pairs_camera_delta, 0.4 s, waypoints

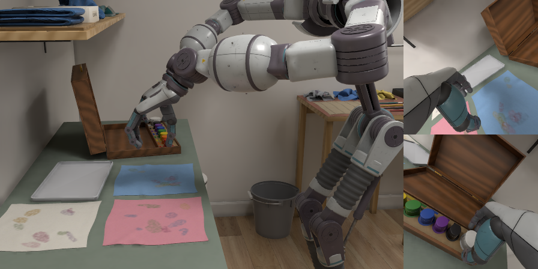R -204 -71 1972, 2 96 28, -97 8 -22, 58, tips 21 18 153, 30 96 154, 6 97 155. L -140 19 1321, 0 96 29, 100 0 -1, 66, tips 21 -15 153, 30 -101 154, 5 -101 154. Base. Camera 553, 0 -96 -29

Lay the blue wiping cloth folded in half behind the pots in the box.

R: position x=+0 y=-10 z=-3 grip=-1 thumb thumb_x=+0 thumb_y=+0 thumb_z=+0 index index_x=+0 index_y=+0 index_z=+0 middle middle_x=+0 middle_y=+0 middle_z=+0 | L: position x=+0 y=+0 z=+0 grip=-1 thumb thumb_x=+0 thumb_y=+0 thumb_z=+0 middle middle_x=+0 middle_y=+0 middle_z=+0
